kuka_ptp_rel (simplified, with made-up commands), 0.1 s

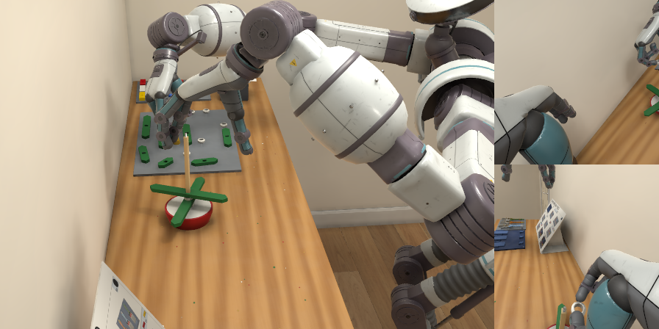R joints 127 0 -82 56 121 -70 -14, 765 303 269, -37 10 -93, 27 96 0, 8, tips 24 37 134, 26 76 136, 9 55 80. L joints 54 90 17 98 90 -92 8, 575 643 422, 0 0 -100, -100 0 0, 119, tips 21 14 152, 30 -130 154, 6 -130 154. Torso joints 364. Base. Camera 276 1542 904, 21 -85 -49, -97 -25 1

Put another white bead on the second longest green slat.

R: PTP_REL {A1 -0.14, A2 0.53, A3 -0.05, A4 1.82, A5 -0.43, A6 0.73, A7 1.13}
R: GRIP(0.0)
R: SET_middle({middle_x 0.0, middle_y 0.0, middle_z 1.5})
L: PTP_REL {A1 0.03, A2 0.00, A3 0.03, A4 0.07, A5 -0.01, A6 -0.04, A7 0.06}
